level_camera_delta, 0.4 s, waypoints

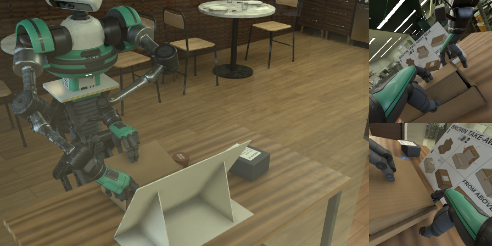R -199 826 1136, 4 95 29, 99 0 -13, 76, tips 15 2 125, 24 92 126, 6 92 125, -9 40 66, -21 39 59. L -197 774 1283, 26 91 -32, -59 41 69, 55, tips 15 -13 125, 24 -82 125, 6 -83 125, -10 -41 63, -21 -40 57. Base. Camera 888, 0 44 90, 100 0 0

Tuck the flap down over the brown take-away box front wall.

R501501500500500500499t500500500i499499500m500500500r500500499l499500500 L494506508528500523510t500506500i500493500m500494500r500500503l500500502 B500500499
